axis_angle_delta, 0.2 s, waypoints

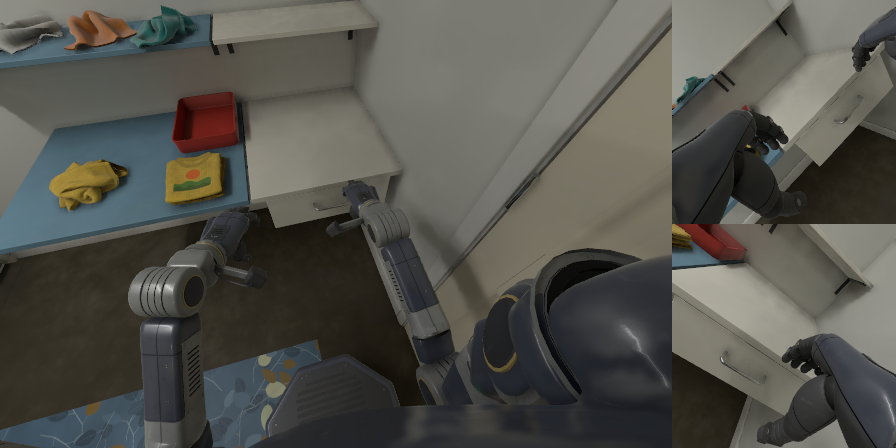R 526 -182 838, 35 0 -94, 94 -1 35, 83, tips 15 -2 125, 21 95 126, 4 96 125, -13 96 122, -27 95 107. L 438 84 922, 32 -12 -94, -88 32 -34, 63, tips 14 -8 124, 21 -85 126, 4 -86 125, -13 -86 122, -27 -88 109. Base. Head -15 55. Camera 101 -27 1408, 55 -14 -82, -26 -97 -1

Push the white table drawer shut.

right position: -1.8 -0.3 1.2; rotation: 0.15 0.99 0.00 0.6; index: 0.0 0.0 0.0; middle: 0.0 0.0 0.0; ring: 0.0 0.0 0.0; little: -0.1 0.2 -0.1
left position: 0.0 0.0 0.0; gripper: 6.2; thumb: 0.0 0.0 0.0; index: 0.0 0.0 0.0; middle: 0.0 0.0 0.0; ring: 0.0 0.0 0.0; little: 0.0 0.0 0.0
